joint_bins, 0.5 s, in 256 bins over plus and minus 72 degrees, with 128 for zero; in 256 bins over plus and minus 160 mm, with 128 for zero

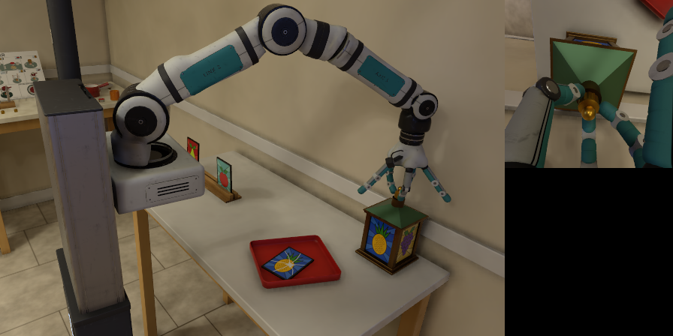R joints 20 52 68 0 60 -71, 692 -234 1076, 0 0 -100, 64 77 0, 26, tips 0 -21 147, 108 -35 134, 12 17 147, -12 17 147, -113 -36 130. Torso joints 845. Base. Camera -176 -884 1591, 47 78 -42, 87 -50 4

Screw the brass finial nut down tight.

128 128 128 128 128 145 9 128 134 124 123 129 132 125 124 125 132 123 125 132 129 131 128 128 128 128
